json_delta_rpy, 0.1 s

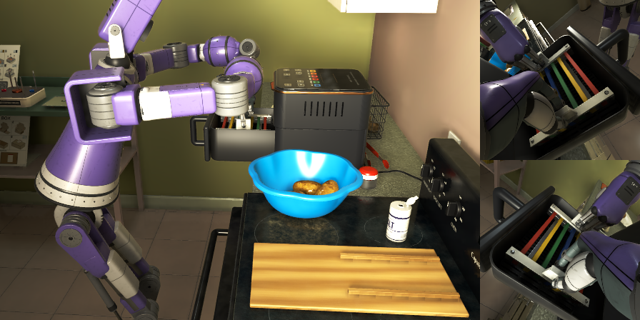R 446 130 157, 0 -19 -98, 20 96 -19, 2, tips 14 37 125, 23 54 126, 6 54 125, -10 43 56. L 482 294 156, 6 17 -98, 22 96 18, 2, tips 14 -38 124, 23 -54 125, 6 -54 125, -10 -43 55. Base. Camera 207 -1348 693, 14 90 -41, 99 -15 0

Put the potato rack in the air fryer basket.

{"right": {"position": {"x": 0.1, "y": 0.3, "z": -9.8}, "grip": 0.00}, "left": {"position": {"x": 0.2, "y": 0.4, "z": -9.6}, "grip": 0.00}}
